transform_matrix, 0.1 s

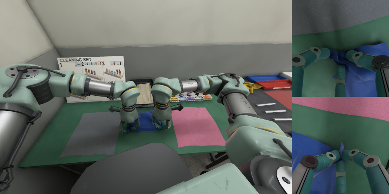R 340 -189 36, -13 -5 -99, -78 62 7, 3, tips 0 -9 147, 9 5 146, -8 5 147. L 396 -20 16, -7 12 -99, 100 3 -7, 30, tips 0 20 146, 25 -14 147, -16 -9 146. Base. Head -17 43. Camera 103 -26 507, 70 -22 -68, -30 -96 0
right matrix: -0.614 -0.778 -0.130 0.340 -0.780 0.624 -0.052 -0.189 0.121 0.069 -0.990 0.036; gripper: 0.003; thumb: 0.000 -0.009 0.147; index: 0.009 0.005 0.146; middle: -0.008 0.005 0.147
left matrix: -0.025 0.997 -0.073 0.396 0.992 0.033 0.121 -0.020 0.123 -0.069 -0.990 0.016; gripper: 0.030; thumb: 0.000 0.020 0.146; index: 0.025 -0.014 0.147; middle: -0.016 -0.009 0.146
base: 0.000 0.000 0.000
head: -0.300 0.750

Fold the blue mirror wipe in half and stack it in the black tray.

right matrix: -0.614 -0.778 -0.130 0.340 -0.780 0.624 -0.052 -0.189 0.122 0.070 -0.990 0.035; gripper: 0.000; thumb: 0.000 -0.004 0.145; index: 0.004 0.002 0.144; middle: -0.004 0.002 0.145
left matrix: -0.025 0.997 -0.073 0.398 0.992 0.034 0.122 -0.019 0.124 -0.070 -0.990 0.013; gripper: 0.028; thumb: 0.000 0.016 0.150; middle: -0.010 -0.006 0.147
head: -0.302 0.750
